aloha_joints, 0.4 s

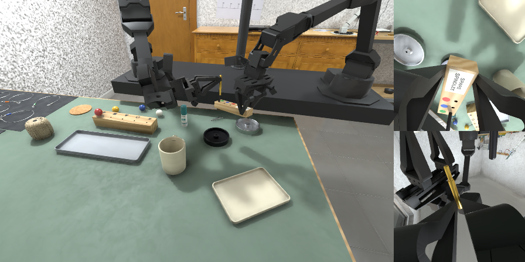R joints 32 49 82 106 96 -142, 393 -36 252, -42 87 27, -91 -38 -18, 6. L joints 48 35 72 7 66 -77, 400 58 167, 1 -17 -99, 84 -53 10, 35. Camera 913 41 443, -78 -21 -59, -26 97 0
[0.838, 0.605, 1.255, 0.120, 1.153, -1.344, 0.54, 0.552, 0.849, 1.436, 1.845, 1.675, -2.477, 0.09]

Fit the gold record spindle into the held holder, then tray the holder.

[0.838, 0.605, 1.255, 0.119, 1.153, -1.343, 0.46, 0.563, 0.850, 1.436, 1.856, 1.662, -2.490, 0.01]
